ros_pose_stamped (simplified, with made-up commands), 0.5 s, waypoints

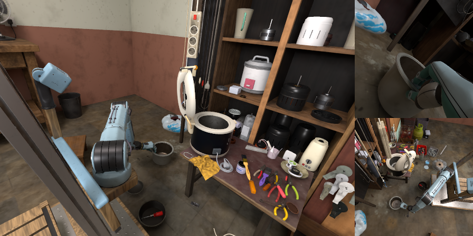R 840 332 122, 42 -12 -90, 87 -24 44, 0, tips 18 41 124, 21 55 125, 9 51 125, -13 53 121, -27 57 109. Camera 84 -601 1078, 66 59 -46, 69 -72 7
pose: {position: {x: 0.8401, y: 0.3322, z: 0.1219}, orientation: {x: 0.776, y: 0.590, z: 0.132, w: 0.181}}
gripper: {position: 0.0000}
thumb: {thumb_x: 0.0179, thumb_y: 0.0410, thumb_z: 0.1236}
index: {index_x: 0.0206, index_y: 0.0548, index_z: 0.1254}
middle: {middle_x: 0.0086, middle_y: 0.0507, middle_z: 0.1251}
ring: {ring_x: -0.0125, ring_y: 0.0526, ring_z: 0.1215}
little: {little_x: -0.0270, little_y: 0.0573, little_z: 0.1089}

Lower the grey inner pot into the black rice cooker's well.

pose: {position: {x: 0.8534, y: 0.3192, z: 0.2100}, orientation: {x: 0.757, y: 0.619, z: 0.126, w: 0.168}}
thumb: {thumb_x: 0.0190, thumb_y: 0.0759, thumb_z: 0.1046}
index: {index_x: 0.0196, index_y: 0.0333, index_z: 0.1150}
middle: {middle_x: 0.0046, middle_y: 0.0387, middle_z: 0.1180}
ring: {ring_x: -0.0118, ring_y: 0.0474, ring_z: 0.1192}
little: {little_x: -0.0265, little_y: 0.0563, little_z: 0.1088}
